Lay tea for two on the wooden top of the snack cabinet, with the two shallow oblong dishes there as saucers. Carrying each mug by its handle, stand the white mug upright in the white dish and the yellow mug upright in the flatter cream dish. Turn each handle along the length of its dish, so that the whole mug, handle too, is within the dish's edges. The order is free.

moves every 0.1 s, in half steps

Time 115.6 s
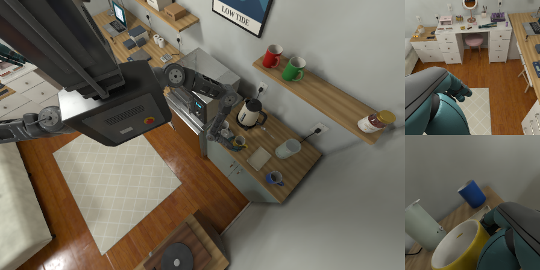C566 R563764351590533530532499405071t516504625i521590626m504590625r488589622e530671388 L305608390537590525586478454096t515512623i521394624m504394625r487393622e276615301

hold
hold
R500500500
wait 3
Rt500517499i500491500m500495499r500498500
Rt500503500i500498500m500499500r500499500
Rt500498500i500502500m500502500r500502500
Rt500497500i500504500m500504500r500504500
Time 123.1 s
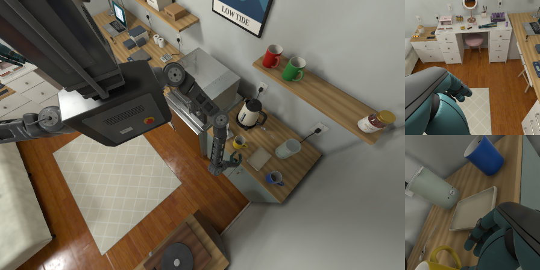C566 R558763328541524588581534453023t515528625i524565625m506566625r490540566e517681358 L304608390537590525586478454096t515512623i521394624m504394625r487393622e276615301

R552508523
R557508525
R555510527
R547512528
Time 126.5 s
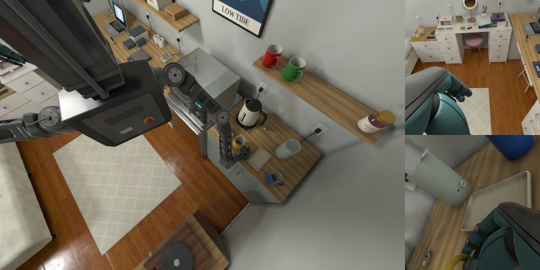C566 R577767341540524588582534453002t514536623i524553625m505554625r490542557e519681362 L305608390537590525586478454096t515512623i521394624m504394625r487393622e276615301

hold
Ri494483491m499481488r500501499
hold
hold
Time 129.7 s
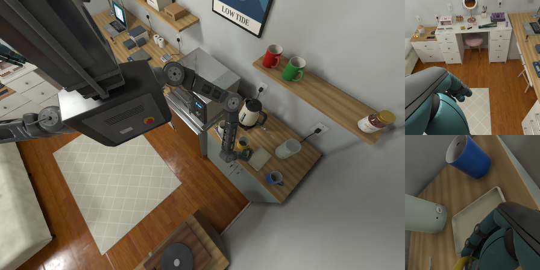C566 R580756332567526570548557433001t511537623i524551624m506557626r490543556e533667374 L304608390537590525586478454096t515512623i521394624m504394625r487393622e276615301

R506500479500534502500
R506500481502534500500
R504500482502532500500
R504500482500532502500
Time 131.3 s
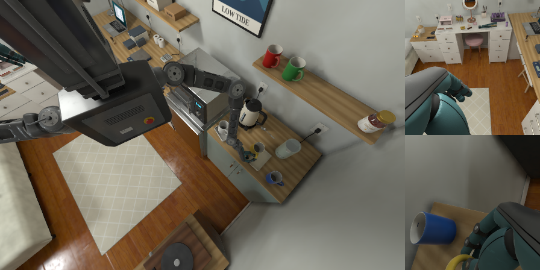C566 R585757318596526489476557421002t516536623i525552624m506554624r490543556e538657390 L304608390537590525586478454096t515512623i521394624m504394625r487393622e276615301

R510500497502534502500
R512498497502534500500
R510498497500532500500t513538477i494481490m498478485
R510500499500532500500
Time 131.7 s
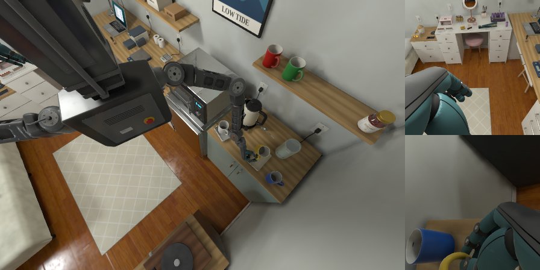C566 R587757317591526468459557429002t519536623i524553625m506552623r490543556e538655393 L304608390537590525586478454096t515512623i521394624m504394625r487393622e276615301

R512500499500534500500
R512500499502534500500
R512500499502530500500t509539477m498481487
R512500499500526500500
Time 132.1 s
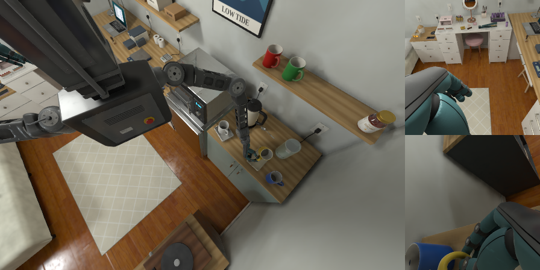C566 R589757316582527449444557439001t520536624i524554625m506551623r490543556e538655392 L304608390537590525586478454096t515512623i521394624m504394625r487393622e276615301

R510502501500524498500
R508500501500520498500
R506500499502514498500
R506500499502510498500t508538478
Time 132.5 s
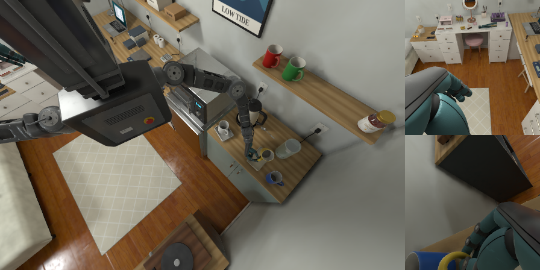C566 R591757316575526440438557447001t519536624i524554625m506551623r490543556e538656389 L304608390537590525586478454096t515512623i521394624m504394625r487393622e276615301

hold
hold
Rt507539478m498481488
hold
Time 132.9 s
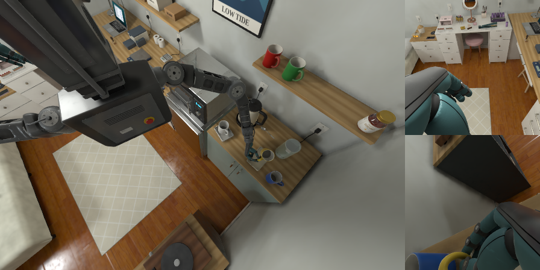C566 R591758316575526439437557448002t519536624i524554625m506551623r490543556e538656389 L304608390537590525586478454096t515512623i521394624m504394625r487393622e276615301

hold
R500504498496498500500
R500512496492496503500
R499518494490494505500t506538478i495481491m498481488
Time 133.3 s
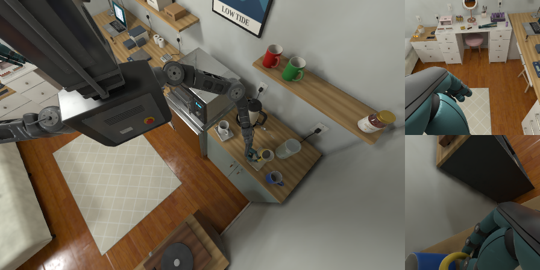C566 R591759316575525439437555445002t518536624i524554625m506551623r490543556e537658387 L305608390537590525586478454096t515512623i521394624m504394625r487393622e276615301

R501518494488492505500
R503514494487492507500
R501512494485490510500
R501506494483490510500
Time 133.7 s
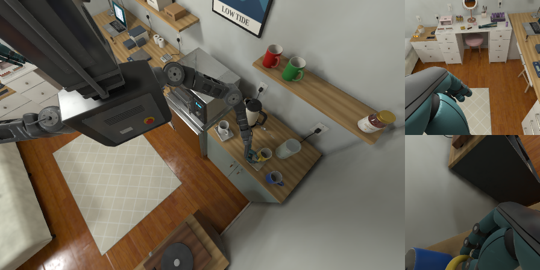C566 R591762315577524441437546437002t515536623i526551624m507554625r490543556e535664384 L304608390537590525586478454096t515512623i521394624m504394625r487393622e276615301

R499504494483488510500m498477485
R500504496483488510500
R502502496483488510500
R502502496485490508500
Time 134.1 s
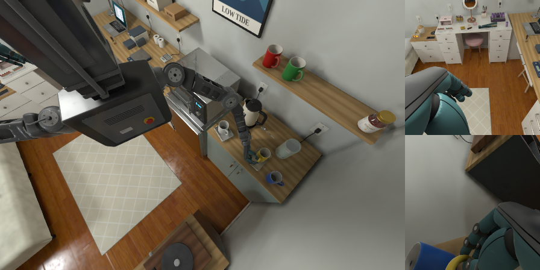C566 R591763314580522445440531426002t515536623i526551624m506554625r490543556e532669382 L304608390537590525586478454096t515512623i521394624m504394625r487393622e276615301

R500502496485492508500
R500502498487492507500
R500502498489494507500
R502500500492494505500
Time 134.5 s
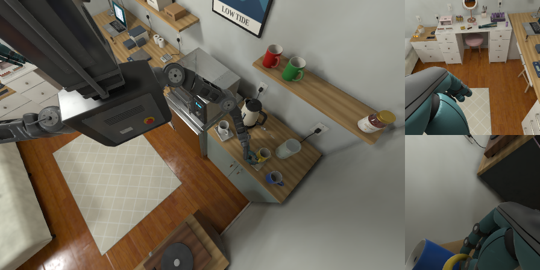C566 R591763314582522447443521421001t516536623i526552625m506553624r490543556e529673381 L305608390537590525586478454096t515512623i521394624m504394625r487393622e276615301

R500502498i493482490m499479486
R500500498498498500500
hold
hold
R500498502500500500500
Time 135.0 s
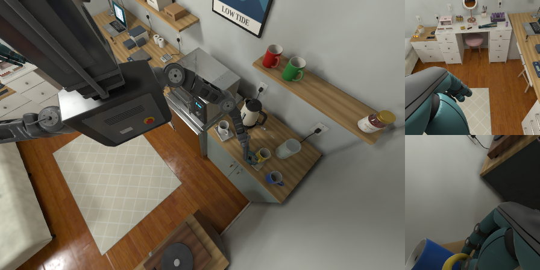C566 R591764314582522447444519420002t516536623i524553625m506553624r490543556e528674380 L304608390537590525586478454096t515512623i521394624m504394625r487393622e276615301

hold
hold
R502502500500502500500
R502504502500504500500
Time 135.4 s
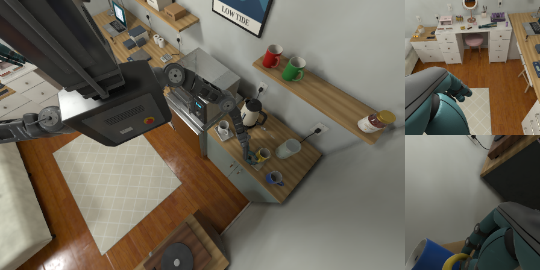C566 R591763314582522447443519420002t516536623i524553625m506553624r490543556e528675380 L304608390537590525586478454096t515512623i521394624m504394625r487393622e276615301

R500506502502506500500
R498506504502506500500
R500504502500506500500
R500504502500506500500
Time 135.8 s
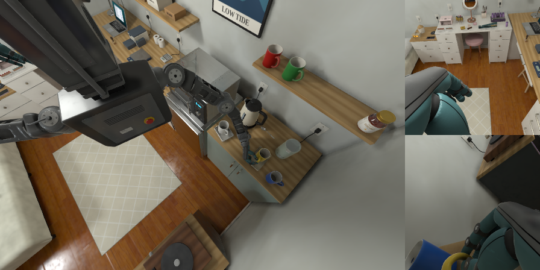C566 R591765314580522444440519422002t517536623i524553625m506552624r490543556e526677379 L304608390537590525586478454096t515512623i521394624m504394625r487393622e276615301

R500504502
R500504502500504500500t504530486i496485493m499485491
Rt501511496i498495498m500495497
Rt500499500i500501500m500501500
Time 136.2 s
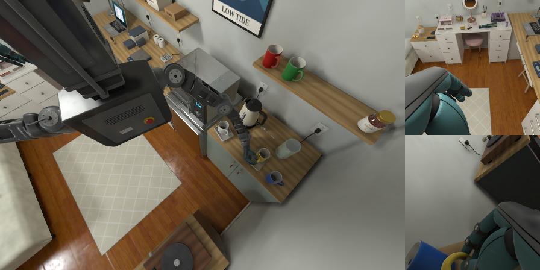C566 R591766315578522442438519424003t517536623i524554625m506553624r490543556e524679378 L304608390537590525586478454096t515512623i521394624m504394625r487393622e276615301

Rt500497500i500503500m500503500
Rt500495500i500504500m500504500
Rt499495500i500507500m499508500r500498504
Rt499498501m500507501r500499505
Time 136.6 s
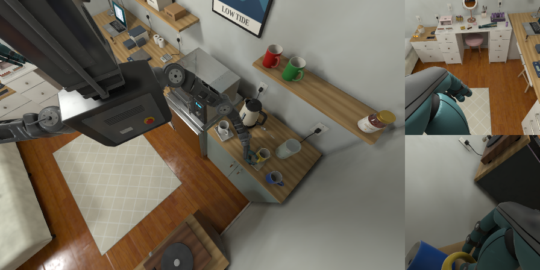C566 R591766315578522442438519424011t517532624i524558625m506557624r490543556e525679378 L305608390537590525586478454096t515512623i521394624m504394625r487393622e276615301

Rt499500501i500503500m500504501r500499505
Rr500499506
Rt499501500i499500500
Rr500499504
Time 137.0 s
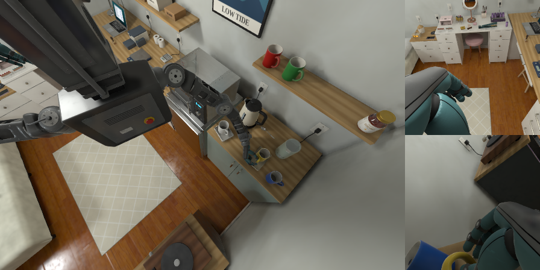C566 R591766315578522442438519424017t516530625i524562625m506562625r490541563e525679378 L305608390537590525586478454096t515512623i521394624m504394625r487393622e276615301

hold
hold
R494498505t500499500i500501500m500501500
R489498511
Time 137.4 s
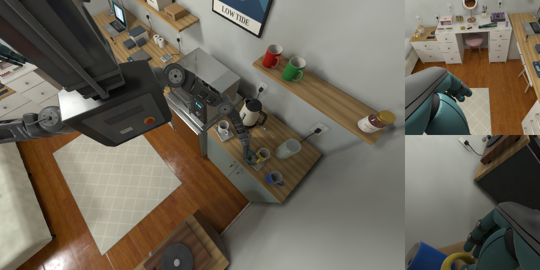C566 R590765315578522442438519424017t515530624i523563625m506563625r490540566e525678378 L304608390537590525586478454096t515512623i521394624m504394625r487393622e276615301

R486496517
R482496518
R480494518
R482490518
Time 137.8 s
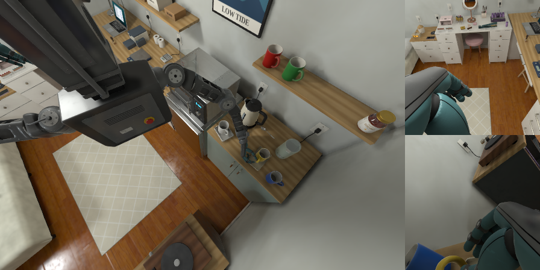C566 R587764319578522442438519424018t515530624i523563625m506563625r490540566e528674383 L305608390537590525586478454096t515512623i521394624m504394625r487393622e276615301

R485476512502500502500e526458538
R488460503505498506500
R490446499507498507500
R485438495509500509500t500494500i500506500m500506500
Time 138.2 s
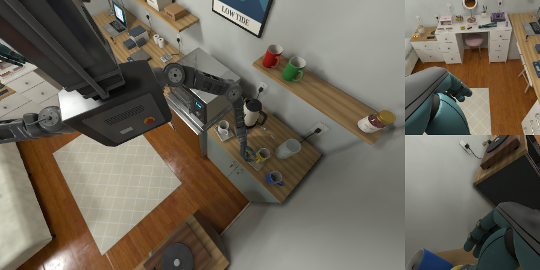C566 R584756319578527443438519424019t515530624i523564625m506564625r490540566e535663391 L305608390537590525586478454096t515512623i521394624m504394625r487393622e276615301

R477430488511502513500t500482500i500518500m500518500
R466426477514500515500t500481500i500519500m500520500
R454426464514500517500i500513500
R446430457516500519500
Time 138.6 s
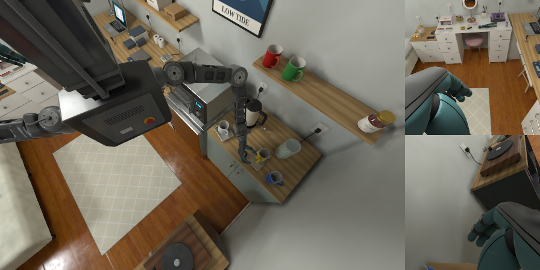C566 R576742314574540446436520426058t515511624i524583625m506584625r490540566e539647401 L305608390537590525586478454096t515512623i521394624m504394625r487393622e276615301

R448436457516500519500
R452442460514500517500t500499500e496466537
R463454467509502513500e495482527
R472468479507500511500
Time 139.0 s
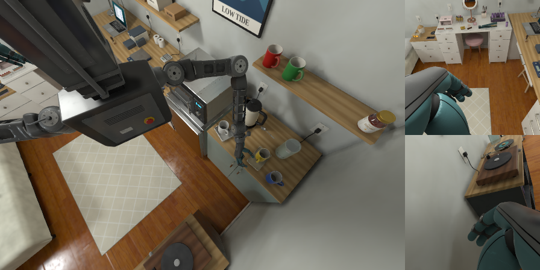C566 R568732307570551450434520428060t515509624i524584625m506585625r490540566e539639408 L305608390537590525586478454096t515512623i521394624m504394625r487393622e276615301

R485482487505500506500
hold
hold
hold
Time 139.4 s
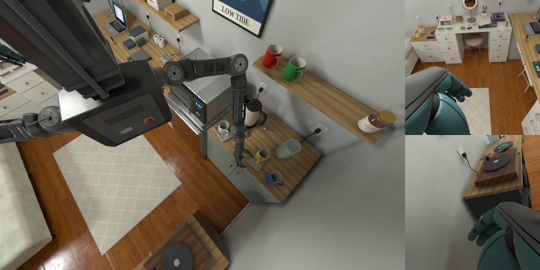C566 R566730306569554451433520428060t515509624i524584625m506585625r490540566e539638409 L305608390537590525586478454096t515512623i521394624m504394625r487393622e276615301

hold
hold
hold
hold
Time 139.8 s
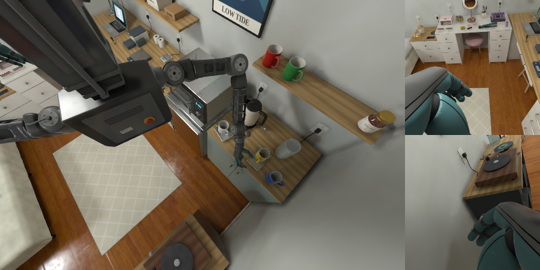C566 R566730306569554451433519428060t515509624i524584625m506585625r490540566e539638409 L305608390537590525586478454096t515512623i521394624m504394625r487393622e276615301

hold
hold
hold
hold
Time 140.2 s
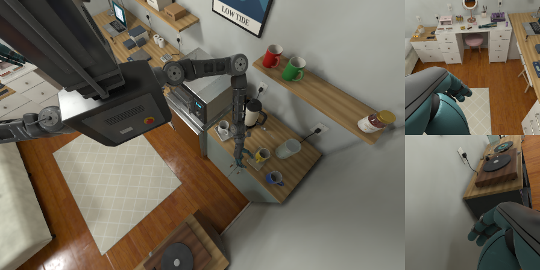C566 R566730306569554451433519428060t515509624i524584625m506585625r490540566e539638409 L305608390537590525586478454096t515512623i521394624m504394625r487393622e276615301

done
